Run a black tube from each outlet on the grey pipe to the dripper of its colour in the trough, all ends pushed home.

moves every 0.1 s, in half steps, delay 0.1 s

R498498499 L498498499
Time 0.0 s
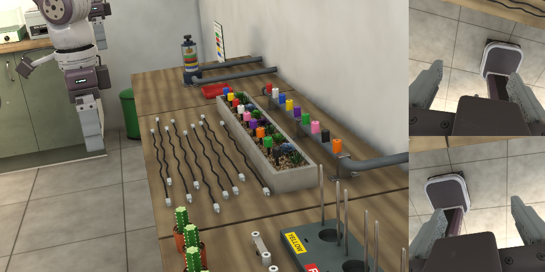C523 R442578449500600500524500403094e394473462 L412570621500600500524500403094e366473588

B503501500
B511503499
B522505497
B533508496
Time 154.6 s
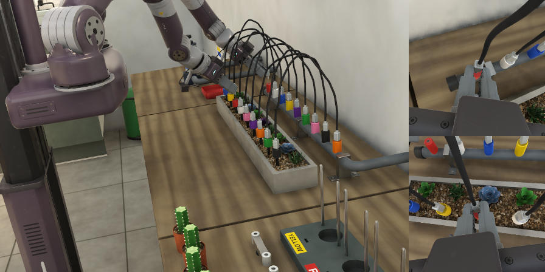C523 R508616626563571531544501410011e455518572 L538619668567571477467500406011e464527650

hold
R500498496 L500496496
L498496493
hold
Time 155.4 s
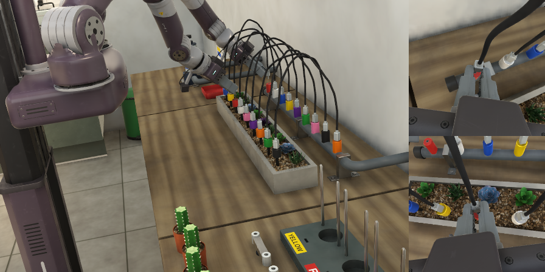C523 R509617626563571531543501410011e455519572 L538620667566571476467499406011e464527650

R495510496 L501510498
R494512498 L501514498
R496512499 L499514497
R496512499 L499512497500498500500
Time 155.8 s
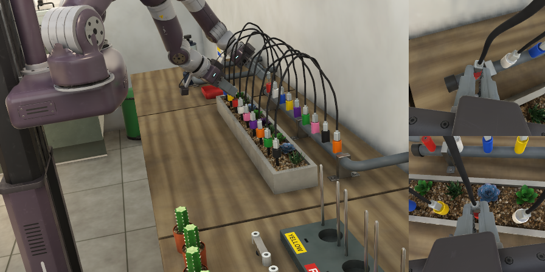C523 R508619626563571531543501410011e455521573 L539623667566571476467499406011e465530650

R497512497 L499510497
R499508497 L499508497
R497506497 L499506497
R499506497 L499506497
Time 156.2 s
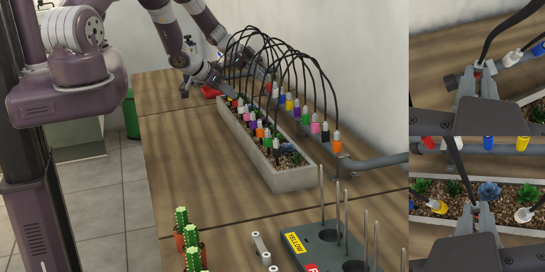C523 R508621626564570532543501410011e455523573 L539624667567571477468499405011e465532650

R499506497 L499506497
hold
hold
R499508497 L499508497501500503500
R499510497 L499510497
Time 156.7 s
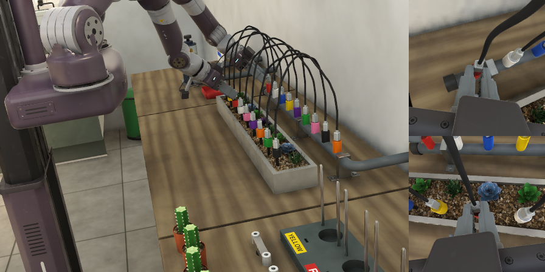C523 R508621626564570532543501410011e455523573 L539625667567571476468499405011e465532650

R499516497 L501516498501500503500
R501522498497500503500 L501522496502500505500
R503526499 L501526496
R503532499497498507500 L503532497
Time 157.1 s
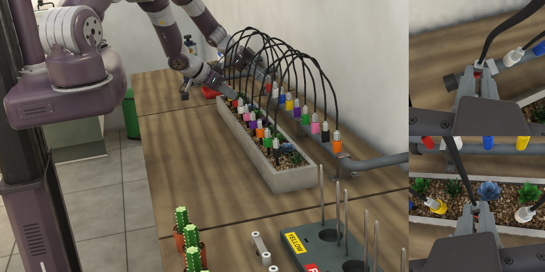C523 R508622626565570531543500410011e456525574 L539625667567571477468500405011e465534650

R503534499 L504534495
R503528499 L504530495
R503530499
L504528495501500509500
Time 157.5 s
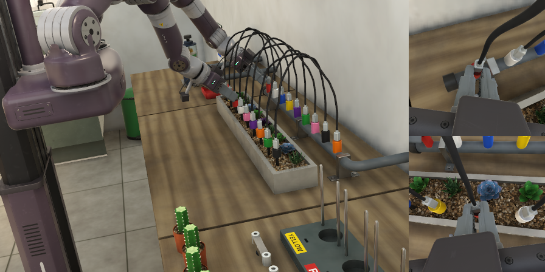C523 R508623626564570532543501410011e456526574 L539626667567570477468500405011e465536651

hold
hold
R501514498496498505500 L501514496499500504500
R499502497497498503500 L499502497
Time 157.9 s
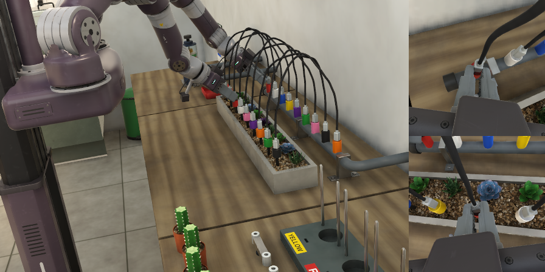C523 R508623626564570532543501410011e456526574 L539626667567571477468500405011e465535650

R499500497 L499498497
R499498497500500500519 L499498497499500502519
hold
R499498497
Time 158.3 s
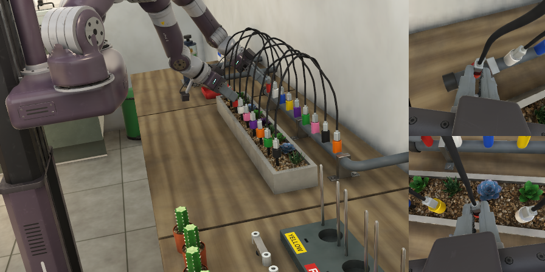C523 R508623626564570531544501410030e455525573 L539627667566571476468499405030e465534650

L499496497502500501500
hold
hold
R497498497
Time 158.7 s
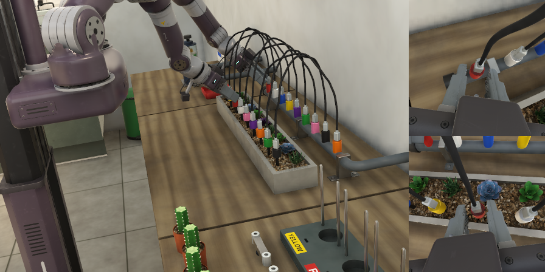C523 R508623626564570531544501410030e455525573 L539626667566572477468499405030e465533650

R493492495 L492494499
R486486491 L484486503
R473474486 L474472507
R463464480500500500530 L463462514500500500530
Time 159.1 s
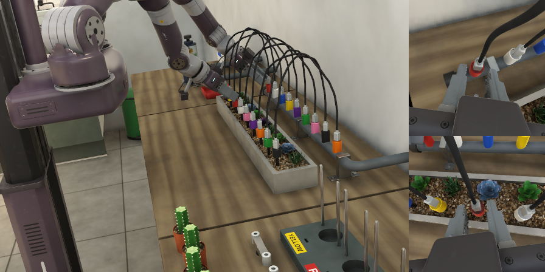C523 R506621625564570531544501410030e454521573 L537625668566572477468499405030e464530651

R452460475 L455460524
R443466470 L451464533
R435470467 L449470545
R434476466 L449474551
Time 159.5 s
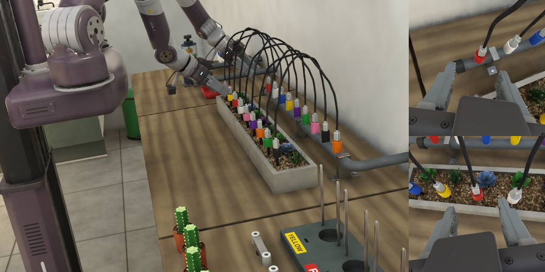C523 R494613619564570532544501410060e447511570 L526616676566571477468499405060e457522655

R436480465 L451478550
R444482468 L457480546
R460486476 L468486533
R476492484 L480490520
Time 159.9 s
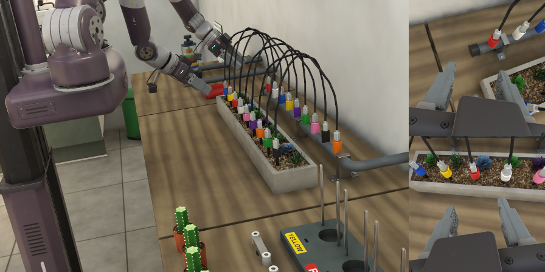C523 R483609614564570532544501410060e439506568 L518613685566571477468499405060e451521660

R490496492 L491494507
hold
R499500497
hold
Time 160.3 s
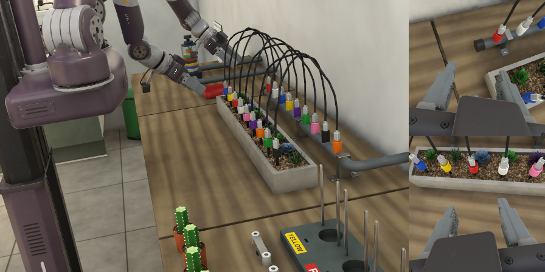C523 R481609613564570531544501410060e439505568 L517612687566572477468499405060e450521661

hold
hold
hold
hold
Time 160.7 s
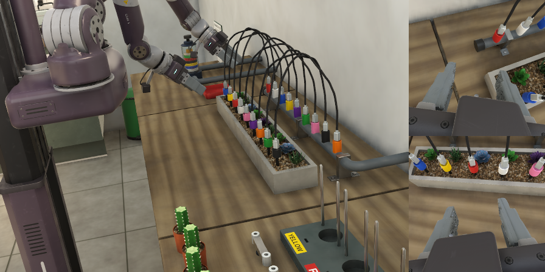C523 R481609613564570531544501410060e438505568 L517612687566572477468499405060e450521661

hold
hold
hold
hold
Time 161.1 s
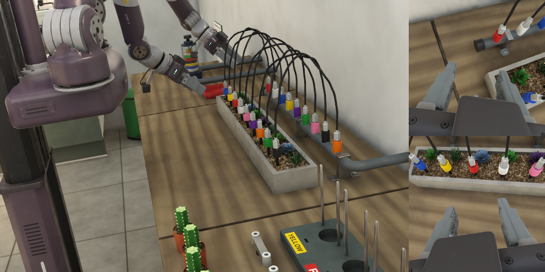C523 R481609613564570531544501410060e438505568 L517612687566572477468499405060e450521661

done
